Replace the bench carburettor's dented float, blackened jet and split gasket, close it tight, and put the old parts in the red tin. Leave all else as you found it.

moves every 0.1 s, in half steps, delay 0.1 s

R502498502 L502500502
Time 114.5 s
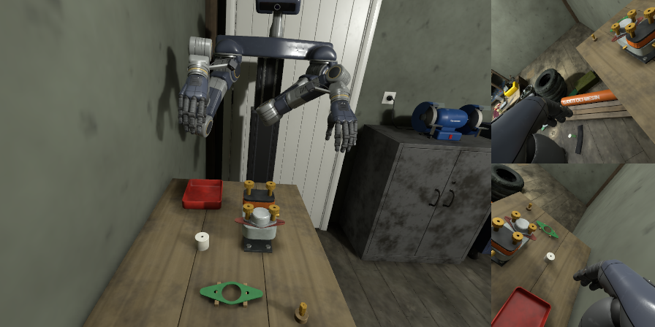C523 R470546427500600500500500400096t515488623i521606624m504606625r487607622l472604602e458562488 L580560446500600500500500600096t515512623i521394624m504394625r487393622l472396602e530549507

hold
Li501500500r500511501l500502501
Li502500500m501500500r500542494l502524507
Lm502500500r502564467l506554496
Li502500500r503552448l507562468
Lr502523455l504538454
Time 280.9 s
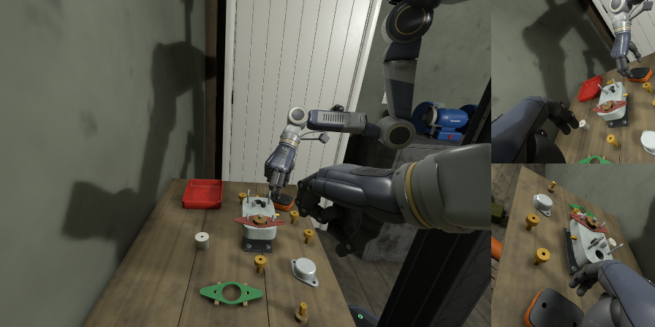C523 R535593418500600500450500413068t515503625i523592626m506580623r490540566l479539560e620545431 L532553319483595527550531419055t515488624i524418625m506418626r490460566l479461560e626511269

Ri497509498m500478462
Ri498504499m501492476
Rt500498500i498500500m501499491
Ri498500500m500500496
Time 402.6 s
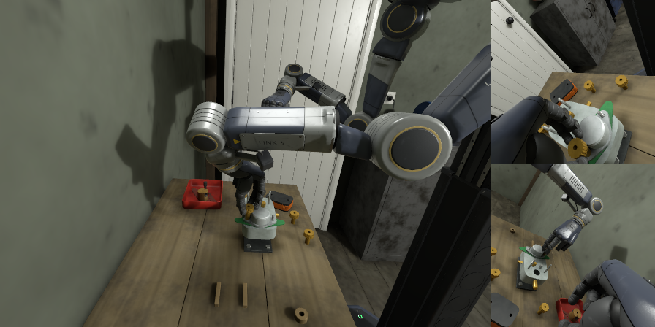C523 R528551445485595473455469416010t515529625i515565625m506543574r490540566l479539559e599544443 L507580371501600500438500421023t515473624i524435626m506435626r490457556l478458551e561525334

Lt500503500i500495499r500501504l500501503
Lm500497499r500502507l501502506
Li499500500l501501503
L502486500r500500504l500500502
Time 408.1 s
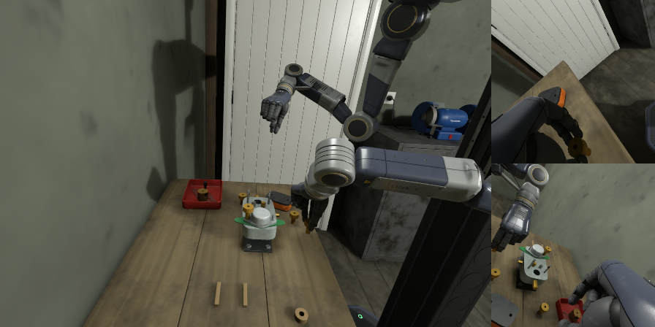C523 R528551444485595473455469416010t515529625i515565625m506543574r490540566l479539559e599544443 L546589373500600500500500400018t515470624i524436625m506437625r490458557l478459552e616544329

L478476498500408500500r499499499
L476478498500408500500
L476478498500410502500
L478478498500414502500
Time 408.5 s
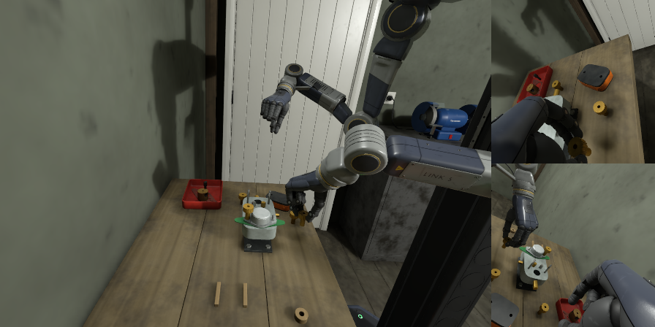C523 R528551444485595473455469416010t515529625i515565625m506543574r490540566l479539559e599544443 L541584373501600500562499421018t515469624i524436625m507437625r490457556l478458551e627543328

L480478498500416500500
L480480498500414500500
L478478496500412500500
L476478496500408500500
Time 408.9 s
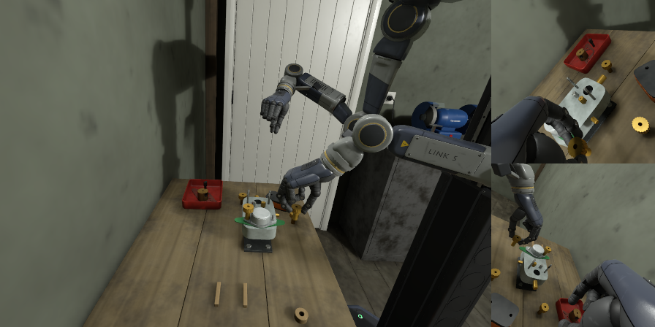C523 R528551444485595473455469416010t515529625i515565625m506543574r490540566l479539559e599544443 L536579372501600500597499474018t515469624i524436625m507437625r489457556l478458551e628543327

L474478496500406500500
L474478496500406502500
L476478496498406500500
L478478496500406500500
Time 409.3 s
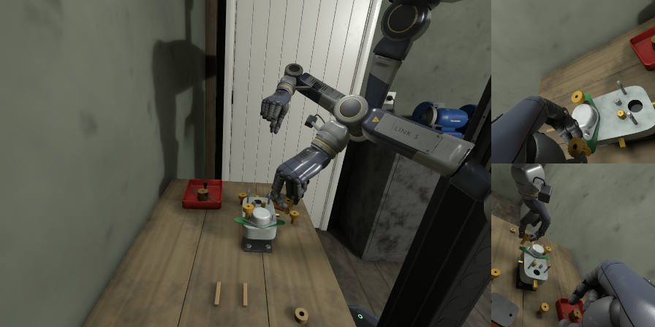C523 R528551444485595473455469416010t515529625i515565625m506543574r490540566l479539559e599544443 L530575372500600501591500542018t515469624i524436625m507437625r489457556l478458551e608544328

L482480497500422500500
L490486497500450498500
L496490496500468498500
L496492496500472498500e480490524
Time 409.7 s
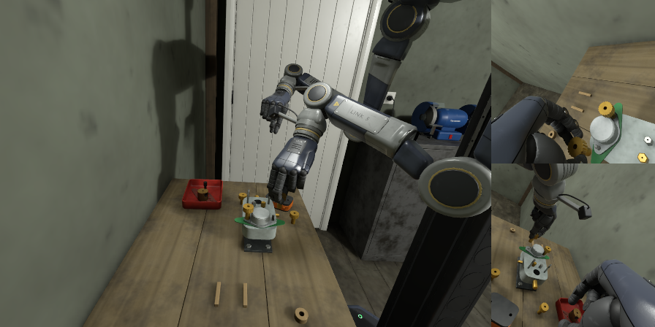C523 R528551445485595473455469416010t515529625i515565625m506543574r490540566l479539559e599544443 L526571371499600500555500584018t515469624i524436625m507437625r489457556l478458551e589541335

L494492498502474500500e499494540
L492492499500474500500e517496557
L494496498500472500500e519494561
L496504498500468500500e511490555
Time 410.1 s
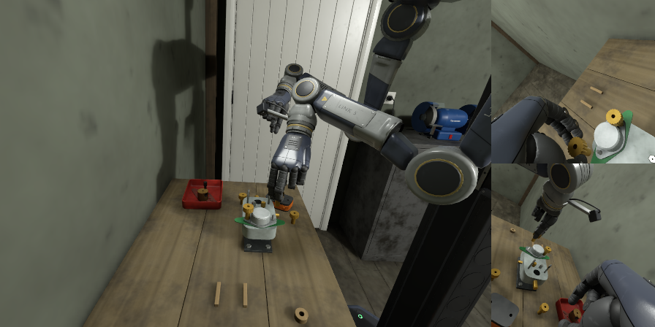C523 R528551444485595473455469416010t515529625i515565625m506543574r490540566l479539559e599544443 L524569371500600500536500593018t515469624i524436625m507437625r489457556l478458551e588540344

L496514496500468500500e502488546
L496522496500480500500e500492526
L500526496
L502518496
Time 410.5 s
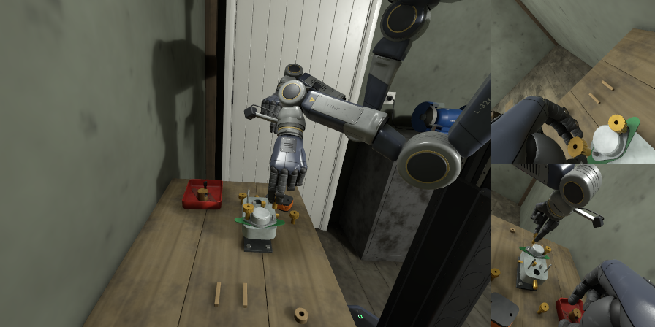C523 R528551445485595473455469416010t515529625i515565625m506543574r490540566l479539559e599544443 L523572371500600500517500599018t515469624i524436625m507437625r489457556l478458551e590538353

hold
hold
hold
L502504498
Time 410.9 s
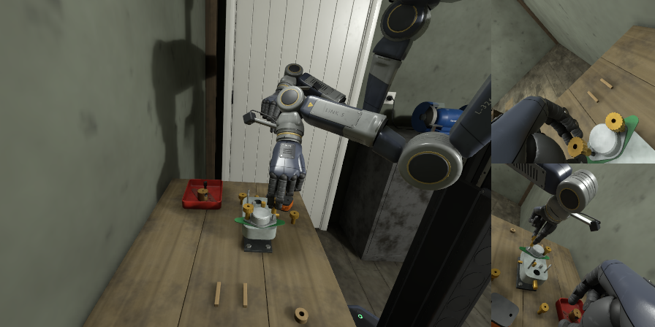C523 R528551445485595473455469416010t515529625i515565625m506543574r490540566l479539559e599544443 L523575371500600500516500599018t515469624i524436625m507437625r489457556l478458551e590538353

L502512498
L504514498
L504512498
hold
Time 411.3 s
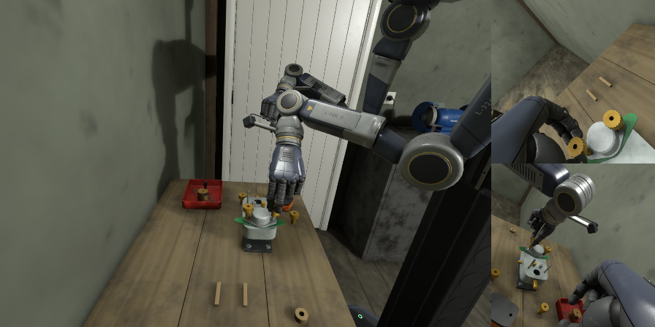C523 R528551445485595473455469416010t515529625i515565625m506543574r490540566l479539559e599544443 L523577371500600500516500599018t515469624i524436625m507437625r489457556l478458551e590538353

hold
hold
L502504498
L502508498500502500500
L502506498500522500500
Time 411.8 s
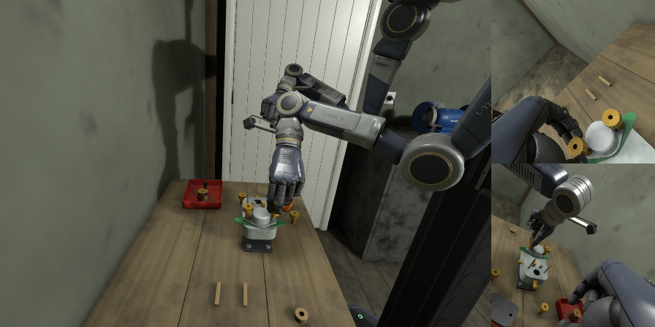C523 R528551445485595473455469416010t515529625i515565625m506543574r490540566l479539559e599544443 L523578371500600500516500599018t515469624i524436625m507437625r489457556l478458551e590538353

L504502498500548500500
L502500498500576502500
L502500498502596500500
L502500496502606500500
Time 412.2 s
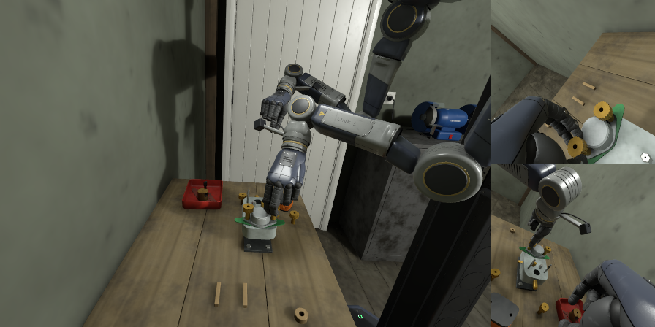C523 R528551445485595473455469416010t515529625i515565625m506543574r490540566l479539559e599544443 L523579371500600500548500587018t515469624i524436625m507437625r489457556l478458551e596541345

L502500498500608500500
L502500498500604502500
L502500498500598502500
L502500498500592502500
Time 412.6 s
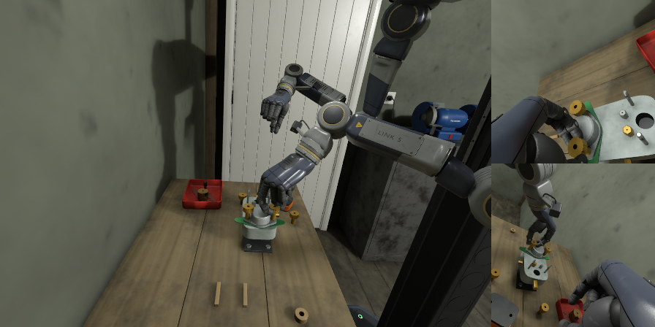C523 R528551444485595473455469416010t515529625i515565625m506543574r490540566l479539559e599544443 L523579371501600500596499527018t516469624i524437625m507437625r489457556l478458551e610544331

L502500498500588500500
L502500498500584500500
L502500498500584500500
L502500498500586500500t499485496m499508497
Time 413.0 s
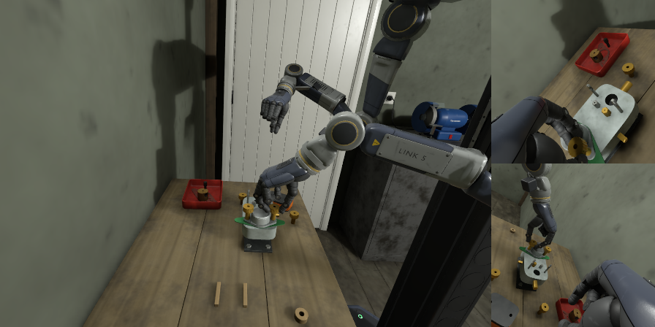C523 R528551444485595473455469416010t515529625i515565625m506543574r490540566l479539559e599544443 L523579370500600500592500461018t516469624i524436625m507437625r489457556l478458551e616544328

L502500498500592500500
L502500498500600500500
L502502500500604500500
L500502500500608500500
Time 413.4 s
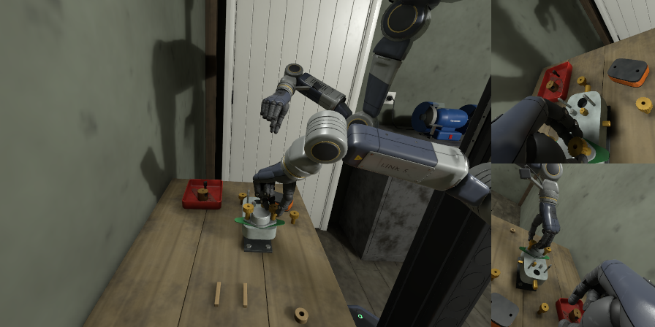C523 R528551445485595473455469416010t515529625i515565625m506543574r490540566l479539559e599544443 L523579370500600500547500412017t516469624i524436625m506437625r489457556l478458551e606544334

L500500500500610498500e394474527
L502500500500610498500
L502500500500610498500
L502500500498610500500
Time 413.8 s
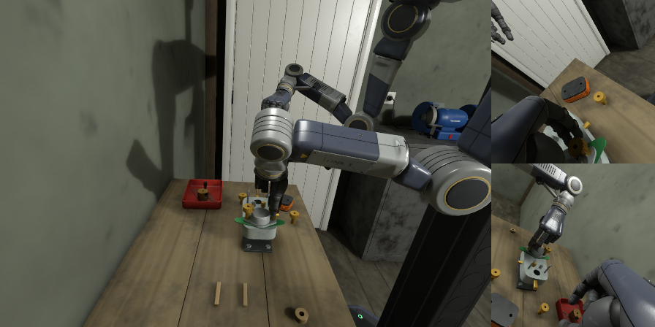C523 R528551444485595473455469416010t515529625i515565625m506543574r490540566l479539559e599544443 L522579371499600501469500405017t516469624i524436625m506438625r489457556l478458551e585539338

L502500500498598500500
L502500500498578498500
L502500500498568500500e454468504
L502500500498558500500t499490497i500505499m500505498e459472489
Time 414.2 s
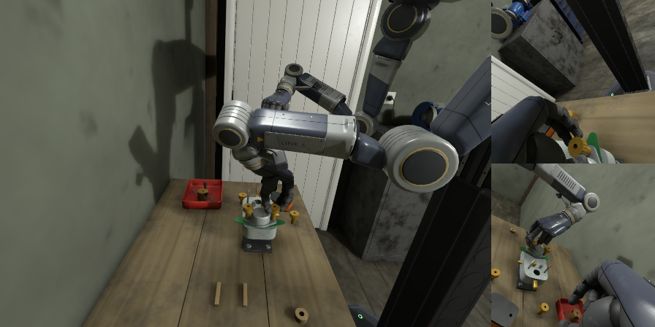C523 R528551444485595473455469416010t515529625i515565625m506543574r490540566l479539559e599544443 L522579371500600501414500449017t516469624i524436625m506438625r489457556l478458551e569531340

L502500498498534500500t500498500i500501500m500501500
L502500498498514500500t500501500i500499500m500499500
Lt500503500i499498500m500498500
Lt500503500i500497500m500497500
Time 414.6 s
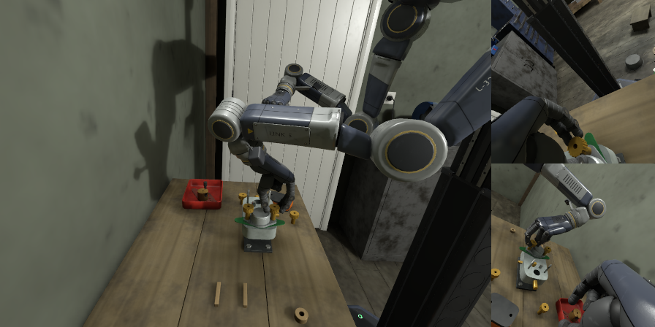C523 R528551444485595473455469416010t515529625i515565625m506543574r490540566l479539559e599544443 L522579371500600501403500474020t516470625i524435625m506437625r489457556l478458551e564528338

Lt500503500i500497500m500497500
hold
Lt499502500m500497500r500501502l500501501
Lr500502506l501502505
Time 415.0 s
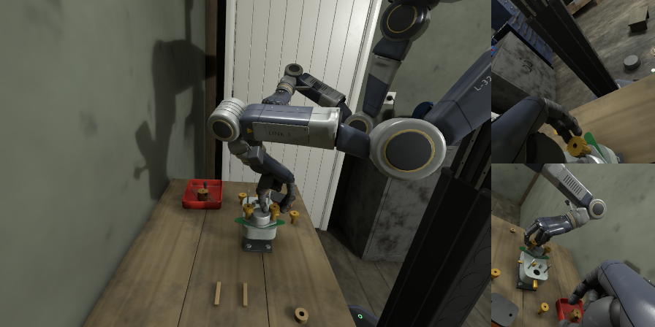C523 R528551445485595473455469416010t515529625i515565625m506543574r490540566l479539559e599544443 L522579371500600500403500475026t516474624i524432625m506433625r489457556l478458551e564528339

L504498498r500501505l500502504e495496492
L506498498r500501503l501501506e495496490
Lr500500502l501501504
Ll501501504
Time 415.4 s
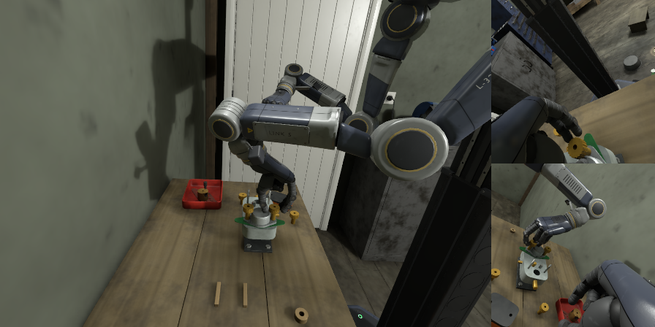C523 R528551445485595473455469416010t515529625i515565625m506543574r490540566l479539559e599544443 L523579371500600500403500475028t515475624i524432625m506431625r490459561l478460557e564528337

Lr500500502l500500502
L502500498500498500500r500500502l500500501
L502500498500468500500r500500502
L502498498500424500500r500500502
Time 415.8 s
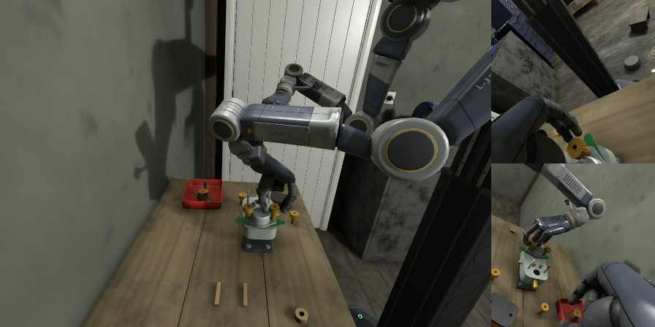C523 R528551445485595473455469416010t515529625i515565625m506543574r490540566l479539559e600544443 L523579371500600500404500471028t515475624i524432625m506431625r490459564l478461559e564528337

L504498498500400500500
L506498496500394500500
L504500496500392500500
L504500498500392500500
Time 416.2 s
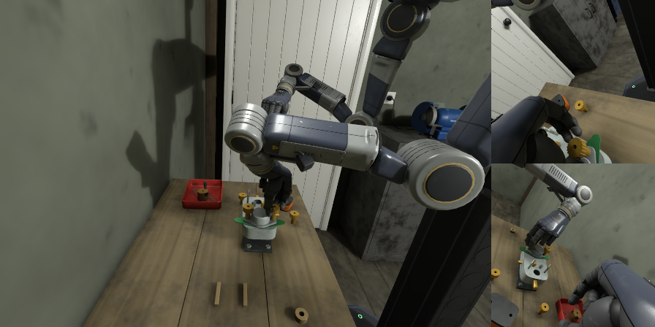C523 R528551444485595473455469416010t515529625i515565625m506543574r490540566l479539559e600544443 L523579370500600500449500414028t515475624i524432625m506431625r490459565l478461559e576536334

L504498500500392500500
L504498500500394500500
L502500500500394500500
L502500500500394502500
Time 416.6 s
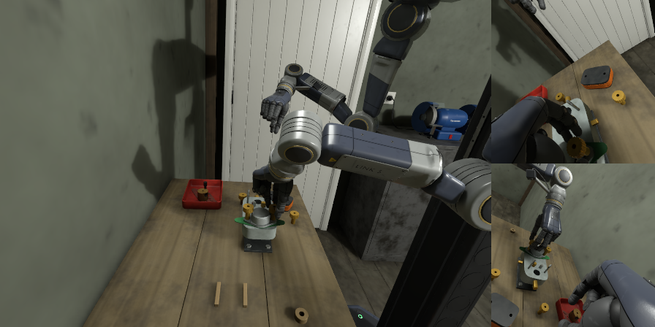C523 R528551445485595473455469416010t515529625i515565625m506543574r490540566l479539559e599544443 L523579370501600500528499404028t515475624i524432625m506431625r490459565l478461559e598543333

L504498500500400502500
L504498502500408502500
L502498502500412500500
L500500502500414500500
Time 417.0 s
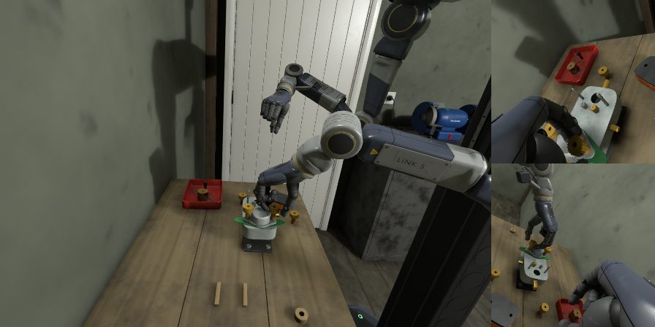C523 R528551444485595473455469416010t515529625i515565625m506543574r490540566l479539559e599543443 L523579370500600500585500447029t515475624i524432625m506431625r490459565l478461559e614544329

L500500502500414500500
L502500502500410500500
L502498500500404502500
L500498498500400502500
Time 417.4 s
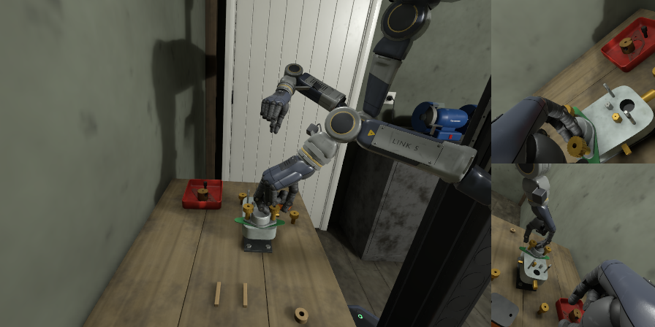C523 R528551444485595473455469416010t515529625i515565625m506543574r490540566l479539559e599543443 L523579371501600500599499511029t515475624i524432625m506431625r490459565l478461559e614544328

L500498498500394500500
L500498500500392498500
L500498500500392498500
L502498498500402498500t500495500i500504500m501505500
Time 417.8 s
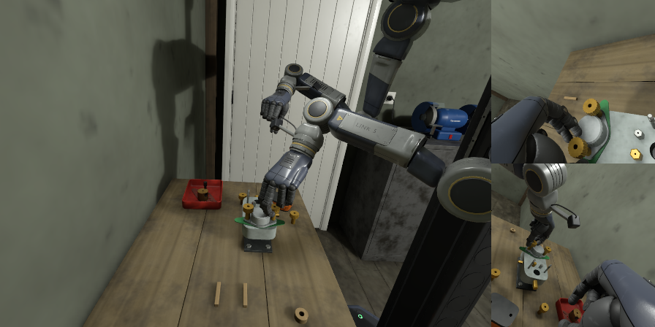C523 R528551444485595473455469416010t515529625i515565625m506543574r490540566l479539559e599543443 L523579371500600501562500578029t515475624i524432625m506431625r490459565l478461559e599543337

L504498498500424498500
L504498498500450500500t500495500i500505500m500505500
L504500498500476500500t499500500i500505500m500505500
L502500498500506498500t500497499i500501500m500502499
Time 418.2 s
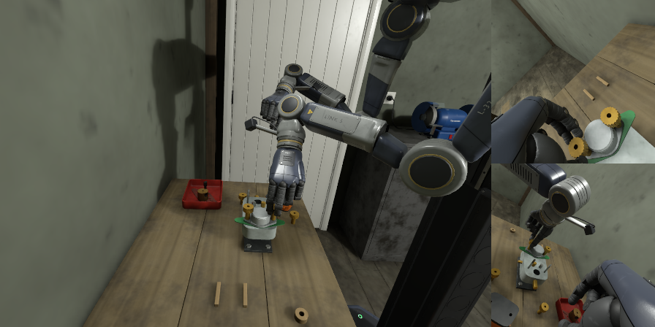C523 R528551445485595473455469416010t515529625i515565625m506543574r490540566l479539559e599544443 L523579371499600500517500599021t515471625i524435625m506436626r490459565l478461559e588539347

L502500498500534498500t501490497i499503499m500504498r500500499l501500499
L502500498500562500500t502483495i498506498m499506497r500500497l501500497
L502500498502588500500t502483495i498508497m499507497
L504500498502602500500t501483495m500507497r500500497
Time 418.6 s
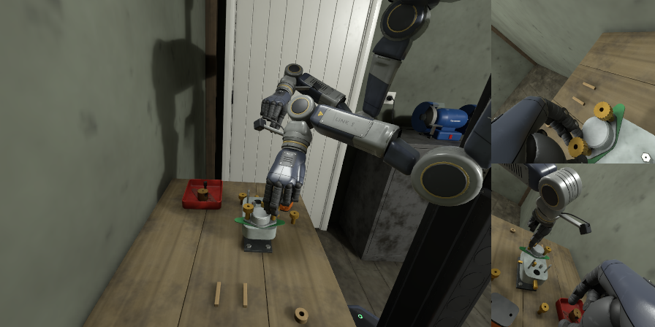C523 R528551445485595473455469416010t515529625i515565625m506543574r490540566l479539559e599544443 L523579371501600500548500587018t515469624i523436625m506437625r490459563l479461558e591541343

L504500496500606502500r500500497l501499497
L504500498500606502500
L502500498500602500500r500499497
L502500498500598500500t500485495i499509497r500499497l500500498
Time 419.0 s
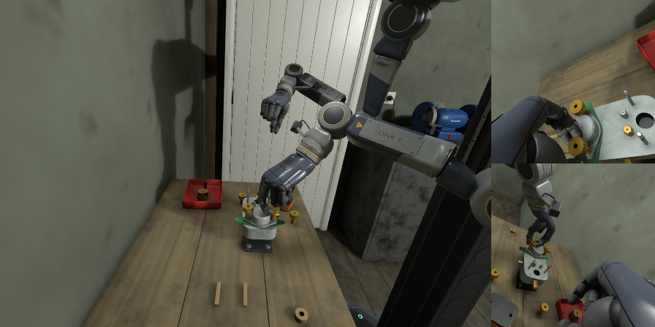C523 R528551444485595473455469416010t515529625i515565625m506543574r490540566l479539559e599543443 L523579371501600500596499527018t516469624i523435625m506437625r490459560l479460554e608544331

L504498498500592502500
L504500498502588502500r500499497l500500498
L502500500502586500500
L502500500500586500500
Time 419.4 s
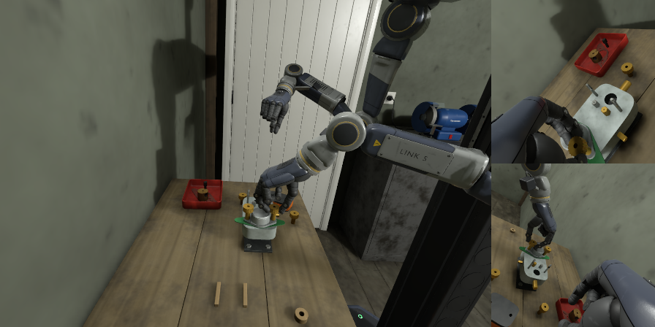C523 R528551444485595473455469416010t515529625i515565625m506543574r490540566l479539559e599544443 L523579370500600500592500460017t516468624i524435625m506437625r490458557l479460552e616544328

L504500500500590500500i499509498m500508497r500499499l500499499
L504500500500598500500
L502500500500606500500
L504500500500610498500
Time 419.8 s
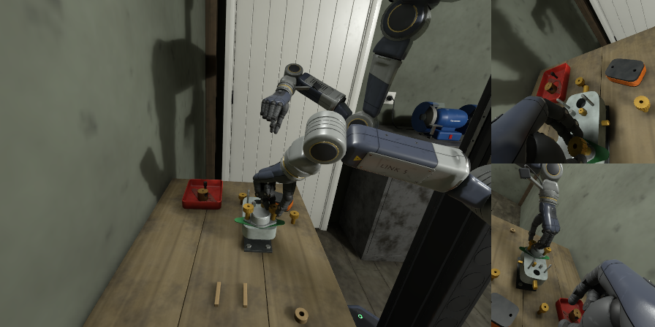C523 R528551444485595473455469416010t515529625i515565625m506543574r490540566l479539559e599543443 L523579370500600499544500410017t515469624i524436625m506437625r490457556l478459551e607544331

L504498500500610500500t501487496i498507498l500499500
L504498500500608500500t502486496e399472512
L504500498500608500500t502487497m499507498
L504498498500608500500t502489497i499505498m500505498
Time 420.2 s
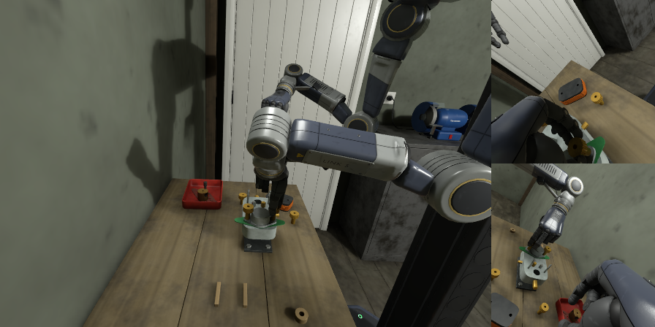C523 R528551444485595473455469416010t515529625i515565625m506543574r490540566l479539559e599544443 L523579371499600500464500407018t514469624i523436625m506437625r490457556l478458551e586540333

L504498498500608500500
L504500498500608498500
L504498498500590498500t501493498i500503499m500503499
L504498498500550500500t500499500i500501500m499500500
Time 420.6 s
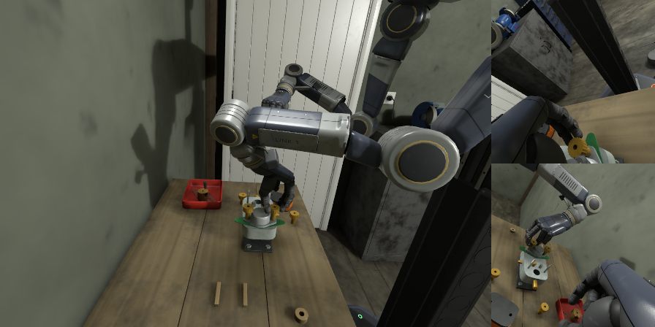C523 R528551445485595473455469416010t515529625i515565625m506543574r490540566l479539559e599544443 L523579371500600500408500461018t515470624i523436625m506437625r490457556l478458551e567530335

L504498498500518502500t500501500i500499500m500499500
Lt500502500i500497500m500497500
Lt500503500i500496500m500496500
L502500498i500497500
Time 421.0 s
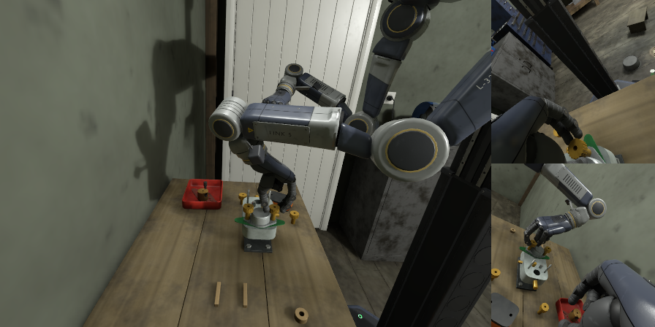C523 R528551444485595473455469416010t515529625i515565625m506543574r490540566l479539559e600544443 L523579371500600500403500475023t514473624i523435625m506435625r490457556l478458551e564528337

hold
Lt500501500m500498500r500500503l501502502
Lr500501504l500501503
L502500500t501501500i500499501r500502507l501502506
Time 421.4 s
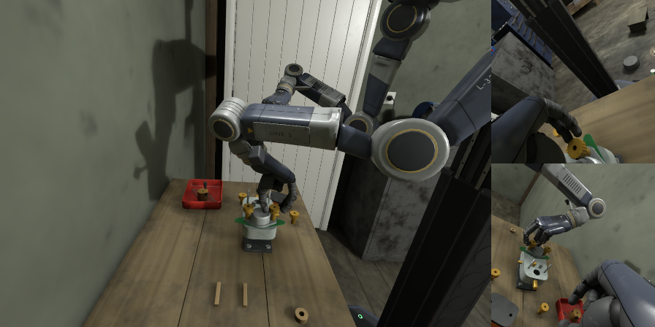C523 R528551445485595473455469416010t515529625i515565625m506543574r490540566l479539559e599544443 L523579371500600500403500475027t514474624i523432625m506432625r490457557l478459552e564528337

Ll500500504
Lr500500503l500500502
Lr500500502l500500502
Lr500500502
L502498500500496500500r500501503
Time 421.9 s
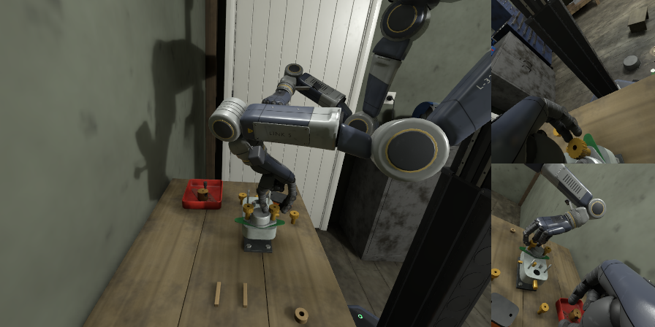C523 R528551445485595473455469416010t515529625i515565625m506543574r490540566l479539559e599544443 L523579371500600500403500475029t515475624i523431626m506431625r490459564l478460557e564528337

L502498500500464500500l500500501
L502500498500420500500
L504500496500398500500
L504498496500394500500l501501501
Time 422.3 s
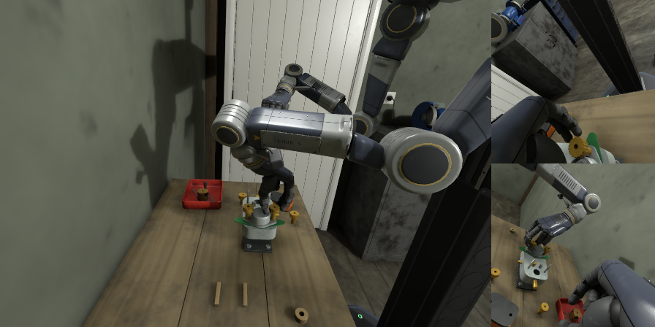C523 R528551445485595473455469416010t515529625i515565625m506543574r490540566l479539559e599544443 L522579371500600500420500439029t515475624i523431626m506431625r490460566l478460559e568531335

L504498498502392500500
L504500500500392500500
L504500500500392500500
L504500500500394500500
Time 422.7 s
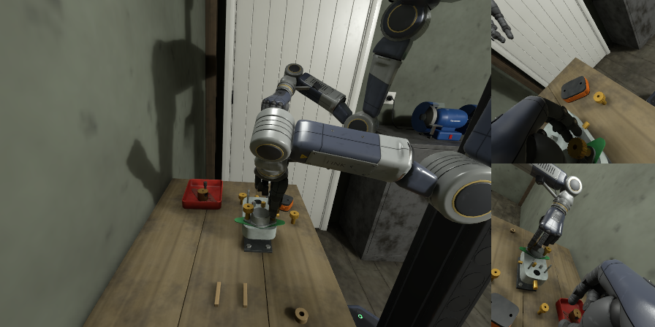C523 R528551444485595473455469416010t515529625i515565625m506543574r490540566l479539559e599544443 L523579371500600500490500401029t515475624i523431626m506431625r490460566l479461560e587541333

L504500498500394500500
L502498500500394500500
L502498500500400502500
L502498502500408502500
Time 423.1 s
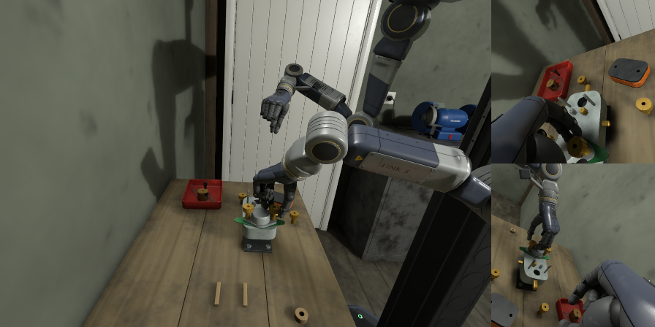C523 R528551444485595473455469416010t515529625i515565625m506543574r490540566l479539559e599544443 L523579370501600500564499423029t515475624i523431626m506431625r490460566l479461560e608544331

L502500502500412500500
L502500502500414500500
L502500502500414500500
L502498500500410500500
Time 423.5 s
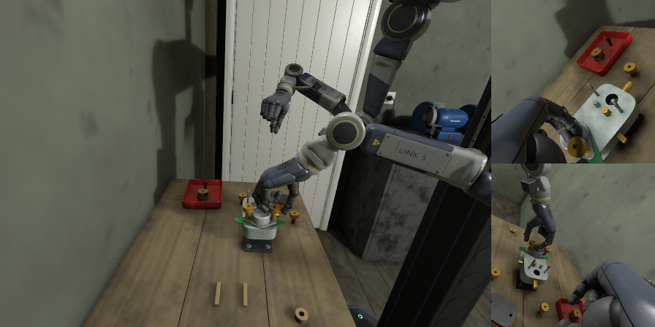C523 R528551444485595473455469416010t515529625i515565625m506543574r490540566l479539559e599544443 L523579371501600500598499479029t515475624i523431626m506431625r490460566l479461560e616544328

L500498500500404500500
L500500500500398502500
L500500500498394500500
L500498498500392500500
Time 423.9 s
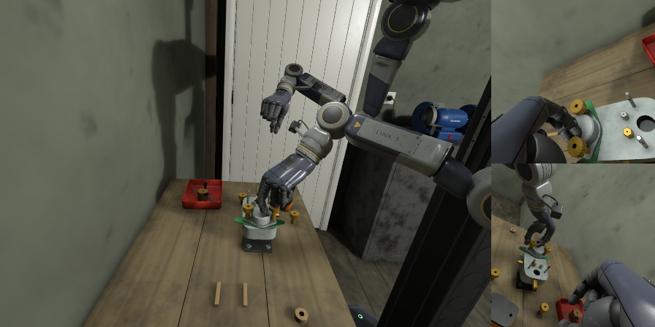C523 R528551444485595473455469416010t515529625i515565625m506543574r490540566l479539559e599544443 L523579371500600500587500549029t515475624i523431626m506431625r490460566l479461560e607544331

L500498498500392500500t500499500i500502500
L502498498500406498500t500495500i500506500m500504500
L502498500500426498500i500506500
L502498498500454498500t500495500i500506499m500504500
